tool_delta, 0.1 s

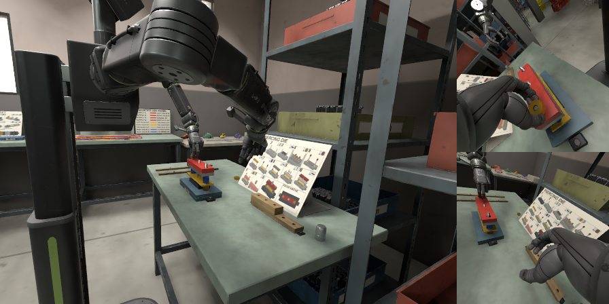R 56 141 689, -33 93 17, 44 0 90, 40, tips 12 13 105, 20 65 106, 5 66 106, -8 34 55, -17 33 50. L -166 216 1074, 0 100 0, -47 0 88, 26, tips 14 -18 105, 20 -56 105, 5 -57 104, -8 -36 47, -18 -35 42. Base. Camera 372, 1 18 98, 100 -4 0

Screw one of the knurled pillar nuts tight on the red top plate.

R500501500500500500501t500499500l500500500 L500502501500501559485t499488497i499503500m500502499r500500500l500500500 B500500500
